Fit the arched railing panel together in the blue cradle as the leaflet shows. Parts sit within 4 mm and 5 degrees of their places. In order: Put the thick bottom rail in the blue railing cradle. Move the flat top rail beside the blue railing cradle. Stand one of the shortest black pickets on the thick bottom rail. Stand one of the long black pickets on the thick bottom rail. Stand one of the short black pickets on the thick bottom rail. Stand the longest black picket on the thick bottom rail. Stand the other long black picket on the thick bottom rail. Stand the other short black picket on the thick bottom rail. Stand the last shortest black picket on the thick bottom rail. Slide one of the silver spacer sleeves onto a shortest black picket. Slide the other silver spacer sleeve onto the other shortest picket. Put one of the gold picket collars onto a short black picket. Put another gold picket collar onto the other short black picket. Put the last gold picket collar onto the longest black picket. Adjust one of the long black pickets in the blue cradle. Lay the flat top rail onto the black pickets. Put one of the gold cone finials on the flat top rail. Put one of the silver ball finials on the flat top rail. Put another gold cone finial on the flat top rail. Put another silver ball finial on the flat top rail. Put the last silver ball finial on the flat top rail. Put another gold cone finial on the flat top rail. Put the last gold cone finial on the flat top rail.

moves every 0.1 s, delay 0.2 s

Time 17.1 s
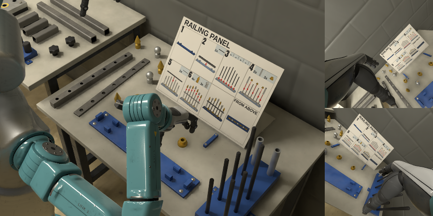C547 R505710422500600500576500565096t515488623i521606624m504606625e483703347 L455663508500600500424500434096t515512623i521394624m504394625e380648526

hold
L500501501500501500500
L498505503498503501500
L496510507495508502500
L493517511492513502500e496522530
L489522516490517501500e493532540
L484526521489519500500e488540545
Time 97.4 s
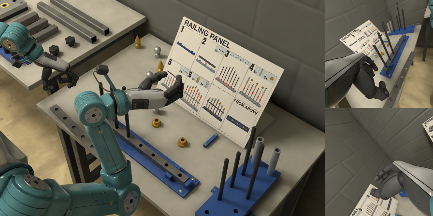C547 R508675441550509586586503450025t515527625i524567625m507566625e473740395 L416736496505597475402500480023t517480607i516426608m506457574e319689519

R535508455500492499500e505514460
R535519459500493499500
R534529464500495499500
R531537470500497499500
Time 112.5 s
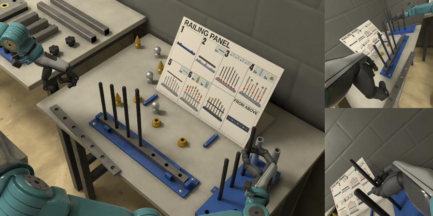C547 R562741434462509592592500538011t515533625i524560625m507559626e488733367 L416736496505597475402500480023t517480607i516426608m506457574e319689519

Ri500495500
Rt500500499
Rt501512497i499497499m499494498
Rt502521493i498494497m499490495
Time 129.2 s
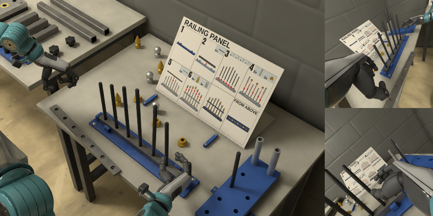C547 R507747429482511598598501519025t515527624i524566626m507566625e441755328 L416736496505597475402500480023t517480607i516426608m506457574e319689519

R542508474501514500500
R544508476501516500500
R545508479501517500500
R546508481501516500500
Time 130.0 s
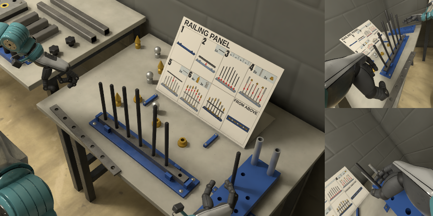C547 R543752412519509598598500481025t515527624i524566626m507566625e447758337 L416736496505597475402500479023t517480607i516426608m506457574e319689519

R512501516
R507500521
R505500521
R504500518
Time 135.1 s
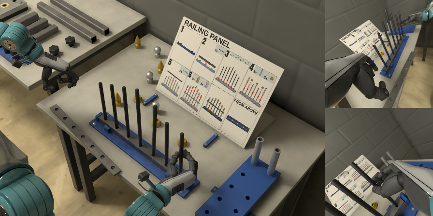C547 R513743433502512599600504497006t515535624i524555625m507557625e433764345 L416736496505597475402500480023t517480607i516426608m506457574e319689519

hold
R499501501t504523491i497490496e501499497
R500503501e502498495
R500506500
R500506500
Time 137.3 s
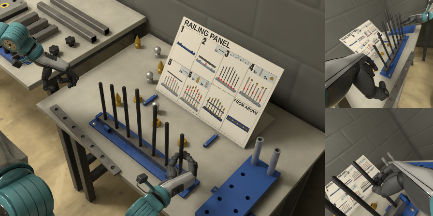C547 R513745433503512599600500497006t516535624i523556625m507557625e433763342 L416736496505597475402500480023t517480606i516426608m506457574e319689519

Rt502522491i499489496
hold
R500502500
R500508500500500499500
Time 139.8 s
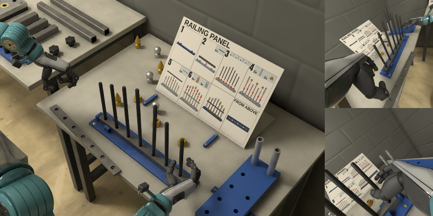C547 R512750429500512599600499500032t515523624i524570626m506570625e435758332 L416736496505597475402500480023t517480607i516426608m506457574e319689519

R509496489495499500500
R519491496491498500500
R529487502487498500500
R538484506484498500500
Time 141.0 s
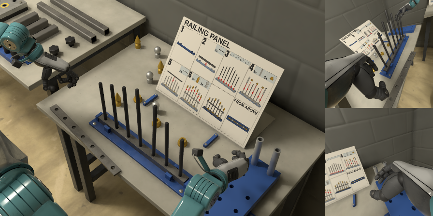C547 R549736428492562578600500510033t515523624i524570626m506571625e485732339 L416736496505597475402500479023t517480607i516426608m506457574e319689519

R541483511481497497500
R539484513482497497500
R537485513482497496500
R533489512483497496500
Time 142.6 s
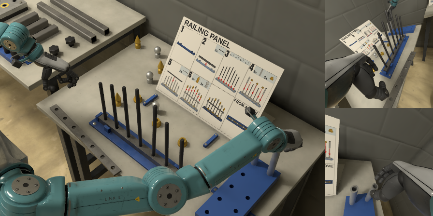C547 R583738435494594533598500518033t515523624i524570626m506571625e499704379 L416736496505597475402500480023t517480607i516426608m506457574e319689519

hold
R500500500
hold
hold
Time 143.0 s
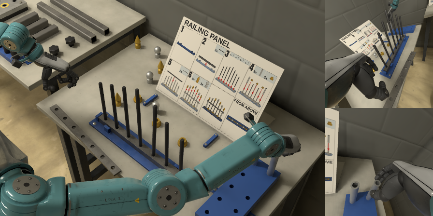C547 R583743435494594533598500518033t515523624i524570626m506571625e498706379 L416736496505597475402500480023t517480607i516426608m506457574e319689519

Rt500505500i500494500m500495500
hold
Ri500494500m500495500
Rt500504500i500494500m500495500
Ri500494500m500495500
Rt500504500i500494500m500495500
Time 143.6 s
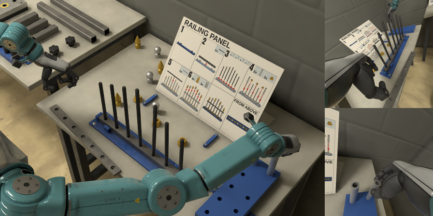C547 R583743435494594533598500518021t515528624i524563626m506564625e498706379 L416736496505597475402500480023t517480607i516426608m506457574e319689519

Rt500504500i500498499m500495500
Rt500499500i500499499m500495500
Rt500506499i499495499m500498499
Rt501512496i499492498m500496497
Rt501514496
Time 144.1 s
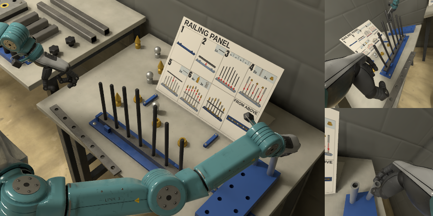C547 R583743435494594533598500518016t515529625i524560625m506560626e498706379 L416736496505597475402500480023t517480607i516426608m506457574e319689519

Rt501514496i499492498m500495498
R500495500t501512497m500494498
R500485500i498493498
R500475500
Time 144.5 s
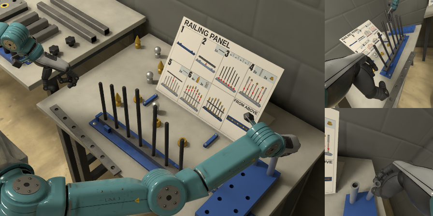C547 R583743435494594533598500518013t515531624i525558626m506560625e498706379 L416736496505597475402500480023t517480606i516426608m506457574e319689519

R499470500t502513496i498493497m499493497
R496472499500499500500t502515496i498492497
R492477499500497500500t502517495i498491497m499492497
R482481498500494501500m500492496
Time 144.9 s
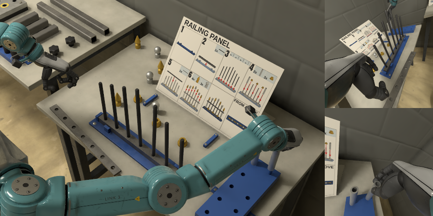C547 R583735435494594533598500518012t515531624i525557626m506559625e499703379 L416736496505597475402500480023t517480607i516426608m506457574e319689519

R468481497500489501500
R458479496500485500500m500491496
R453478497501484500500e501511469
R453477499501483501500
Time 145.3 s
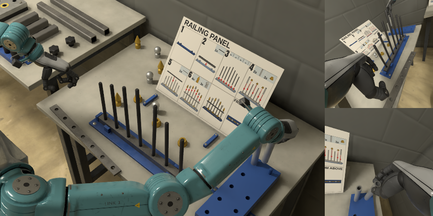C547 R573725434490594532596500529011t516532624i525557626m506560625e500707369 L417736496505597475402500480023t517480607i516426608m506457574e319689519

R453476499500482501500
R453475500500482501500
R453475500500483501500
R454474500500483501500
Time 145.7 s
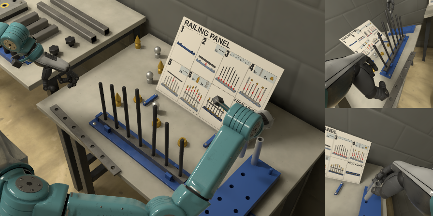C547 R555716434484594530588499548011t516532624i525557626m506560625e499709362 L416736496505597475402500480023t517480607i516426608m506457574e319689519

R454474500500483501500
R454473500500483501500
R454472500500484501500
R457474500500485501500
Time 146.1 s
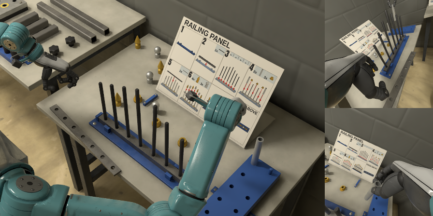C547 R533705434477594524572499570011t516532624i525557626m506560625e500708358 L416736496505597475402500480023t517480607i516426608m506457574e319689519

R462478500500487501500e502491503
R470485500500490501500e502490498
R481495499500493501500e501494493
R491501500e500498494
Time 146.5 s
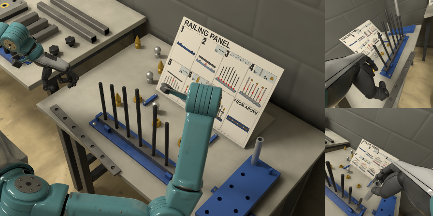C547 R516695433472594519556500583011t516532624i525557626m506560625e500704359 L416736496505597475402500480023t517480607i516426608m506457574e319689519

R497501500
hold
hold
hold
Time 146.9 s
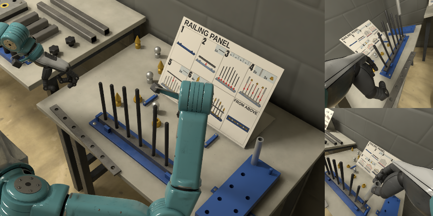C547 R512695433471594518553500585011t516532624i525557626m506560625e500704357 L417736496505597475402500480023t517480607i516426608m506457574e319689519

R500501501499499496500
R499503502499499493500
R499506502499500494500
R500509501
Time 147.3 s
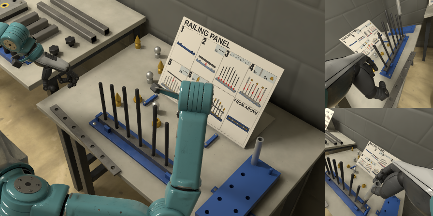C547 R512696433474595517552499585011t516532624i525557626m506560625e500704357 L417736496505597475402500480023t517480606i516426608m506457574e319689519

R500507500
hold
hold
R500505500
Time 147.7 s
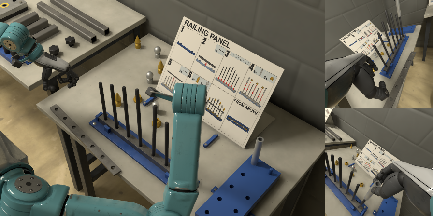C547 R512699434478596516552498585011t516532624i525557626m506560625e500705356 L417736496505597475402500480023t517480606i516426608m506457574e319689519

R500512500
R500520500
R500525499
R500530499
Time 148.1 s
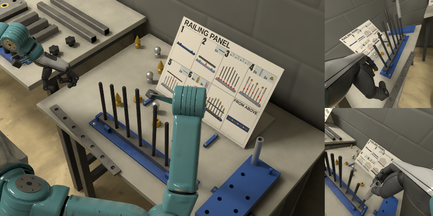C547 R512702434478596516552498585011t516532624i525557626m506560625e499707354 L416736496505597475402500480023t517480607i516426608m506457574e319689519

R500534500
R500535500
R500535500
R500535500
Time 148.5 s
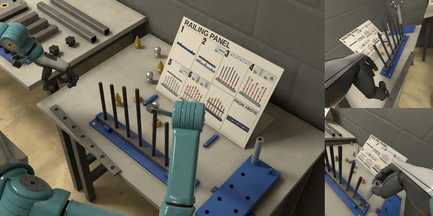C547 R512715434478596516552498585011t516532624i525557626m506560625e496714348 L416736496505597475402500480023t517480607i516426608m506457574e319689519

R500535500
R500535500
R500534500
R500528500
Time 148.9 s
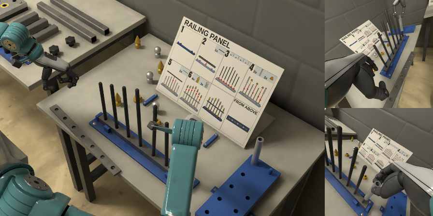C547 R512730434477596516552498585011t516532624i525557626m506560625e493719343 L416736496505597475402500480023t517480607i516426608m506457574e319689519

R500521499
R500512499
hold
hold
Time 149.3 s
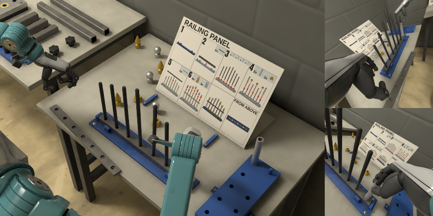C547 R512741434478596516552498585011t516532624i525557626m506560625e491722340 L416736496505597475402500480023t517480607i516426608m506457574e319689519

hold
R500501500500499500500t501508498i498495498m500495498
R500501500500497500500t499500500i500499500m500499500
Rt500499500i500501500m500501500
Rt500499500i500501500m500502500
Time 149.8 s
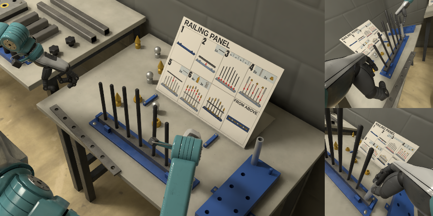C547 R512741434477596516551497586013t516531624i525558626m506560625e491722340 L416736496505597475402500480023t517480607i516426608m506457574e319689519

Rt500498500i500502500m500503500
Rt500498500i500503500m500503500
Rt500492500i500511500m500509500
Ri499512499
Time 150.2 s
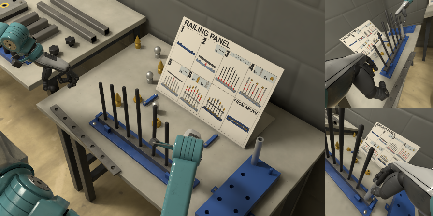C547 R512742434477596516550498587018t516529625i525560626m506563625e491722341 L416736496505597475402500480023t517480607i516426608m506457574e319689519

Rt500496500i499508499
hold
R500496500 L497500503
R500485500 L490500510
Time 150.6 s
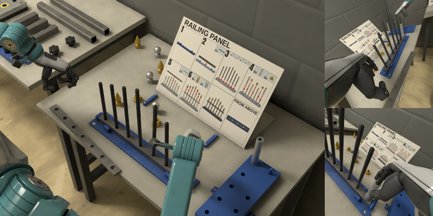C547 R512742434477596516550498587033t516523625i524571625m506571626e491722341 L416736496505597475402500480023t517480607i516426608m506457574e319689519

R499474500 L480500518
R499466501 L469500528
R500463500 L466501532
R500462500 L471501527
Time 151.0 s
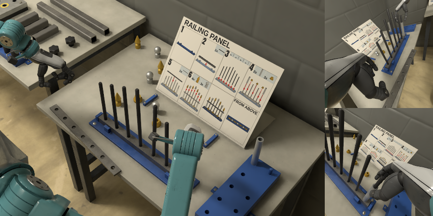C547 R512732434477596516550497587033t516523625i524571625m506571626e493719343 L409736503506597475402500479023t517480607i516426608m506457574e310689516

R500462500 L481500518
R500463500 L491500508
R502467501499500500500
R506477502499499499500 L500500500
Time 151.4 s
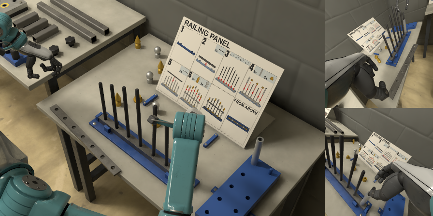C547 R512716434477596516550497587033t516523625i524571625m506571626e496713348 L400736511506597475402500480023t517480607i516426608m506457574e302690512

R515489503498499496500
R529499506495498492500
R541504509493496489500
R548507511493495487500
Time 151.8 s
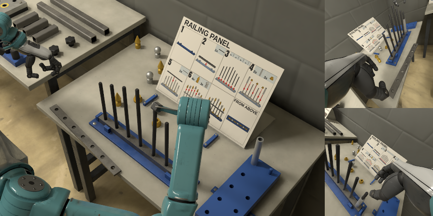C547 R519711435483598512549498587033t516523625i524571625m506571626e499709354 L400736511505597475402500480023t517480606i516426608m506457574e302690512

R551509512493495485500
R552510512493496484500
R552511512493496483500
R552512512493495483500
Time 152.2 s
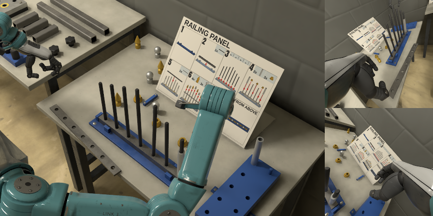C547 R538713438498600502542499591033t516523625i524571625m506571626e500706362 L400736511505597475402500480023t517480607i516426608m506457574e302690512

R551515513493495484500
R549518513494496485500
R542521511495497486500
R530521507497498489500
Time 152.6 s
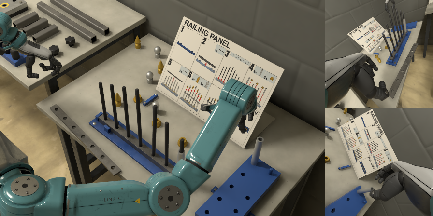C547 R562720444522597491536501593033t516523625i524571625m506571626e500700377 L400736511505597475402500480023t517480607i516426608m506457574e302690512

R518521504499499493500
R508520502
R503521501
R501521501500500499500
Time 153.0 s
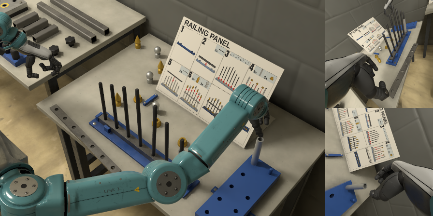C547 R571728445532594489534500594033t516523625i524571625m506571626e499700382 L400736511505597475402500480023t517480606i516426608m506457574e302690512

R500520500
R500520500
R500520500
R500518500
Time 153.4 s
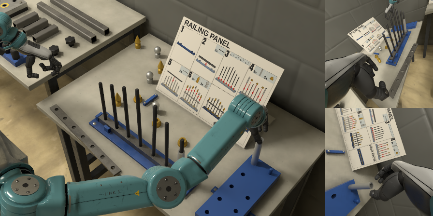C547 R571737446532594489534500594033t516523625i524571625m506571626e498705381 L400736511505597475402500480023t517480607i516426608m506457574e302690512

R500514500
R500507500
hold
hold
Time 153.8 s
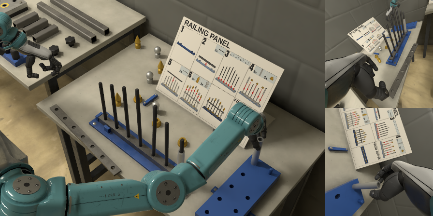C547 R572743446532594489534500594033t516523625i524571625m506571626e498708381 L400736511505597475402500480023t517480607i516426608m506457574e302690512

Rt500503500i500499500m500498500
Rt500506500i500496500m500495500
Rt499506500i500496500m500495500
Rt499505500i500496500m500494500
Rt500505500i500495500m500494500
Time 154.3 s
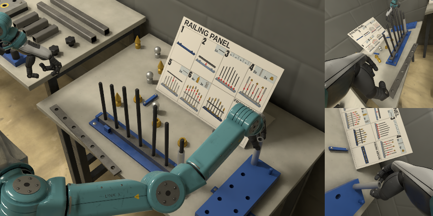C547 R571743446532594489534500594025t515528625i524568625m506567626e498708381 L400736511505597475402500480023t517480607i516426608m506457574e302690512

Rt500505500m500494500
Rt500505500i500495500m500494500
Rt500500499i500495500m500500499
Rt500500499i500497500
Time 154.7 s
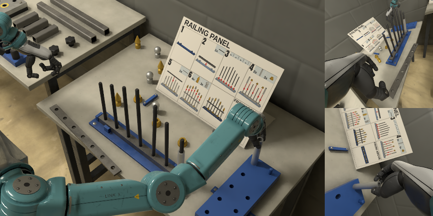C547 R571743446532594489534500594015t515532625i524563625m506561626e498708381 L400736511505597475402500480023t517480607i516426608m506457574e302690512

Rt500508498i499499499m500495498
Rt501515497i499497499m500492498
Rt501513497m500493498
R500499500t501513496i499495498m500493497
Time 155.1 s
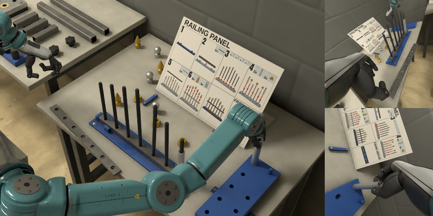C547 R571743446532594489534500594013t515533624i524562625m506560626e498708381 L400736511505597475402500480023t517480607i516426608m506457574e302690512

R500492500
R500483500m499492497
R500474500t501514495i499494498
R499470500t501515495i498493498m499491496
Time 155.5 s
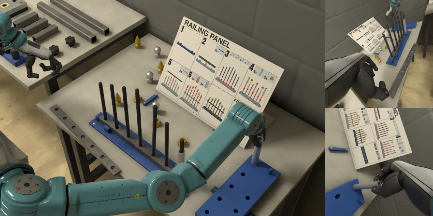C547 R571740445532594489534500594012t516534624i524562625m507560626e498707381 L400736511505597475402500480023t517480606i516426608m506457574e302690512

R494472503500499500500t501517495i498492498m500490496
R488476507
R476478514500497500500t501516494
R464478520500496500500e501499497
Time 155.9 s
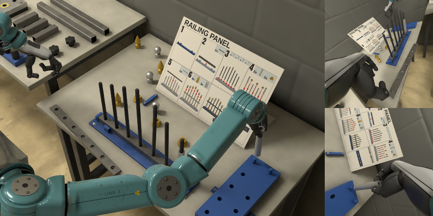C547 R570730446533594489533500594012t516534624i524562625m506560626e499703381 L400736511505597475402500480023t517480607i516426608m506457574e302690512

R455479524500495500500e500500498
R452481525500494501500
R451483525500493501500
R451484525500492501500
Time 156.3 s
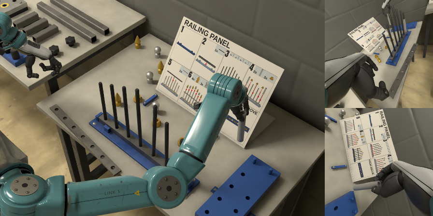C547 R555721455534594491527500596012t516534624i524562625m506560626e499703380 L400736511505597475402500480023t517480606i516426608m506457574e302690512

R450485525500491500500
R450485525500491500500
R450486525500491501500t499516495
R450486525500491501500
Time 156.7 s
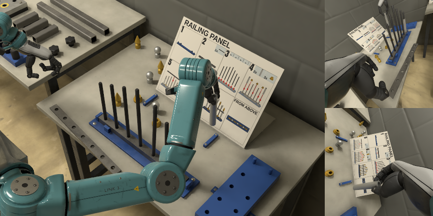C547 R531714467535594495514500599012t516534624i524562625m506560626e497703386 L400736511505597475402500480023t517480607i516426608m506457574e302690512

R450487524500491500500
R450486524500491500500
R449486523500491501500
R448486521500491501500e490491522
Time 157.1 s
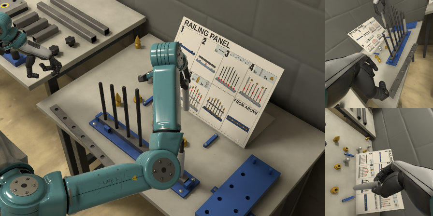C547 R511708478535594500501500600012t515534624i524562625m506560626e494702395 L400736511505597475402500480023t517480607i516426608m506457574e302690512

R448486519500492500500
R448485517500492500500
R447486515500492500500
R446485513500492500500
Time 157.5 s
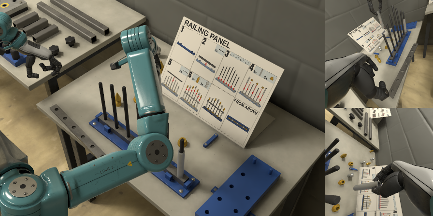C547 R492703485534594503490500600012t515534624i524562625m506560626e491699402 L400736511505597475402500480023t517480606i516426608m506457574e302690512

R446485510500493500500e488482518
R445485507500493501500e492472512
R447487505500494501500e491471511
R450490505500494500500e489475511
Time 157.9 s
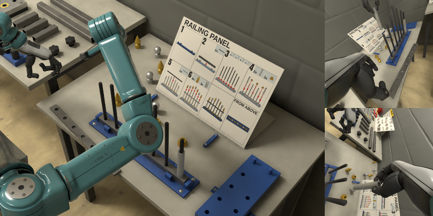C547 R466697491534594507478500598012t515534624i524562625m506560626e484691412 L400736511505597475402500480023t517480607i516426608m506457574e302690512

R461496504500495500500e490485509
R475501502500497501500
R489502501
hold
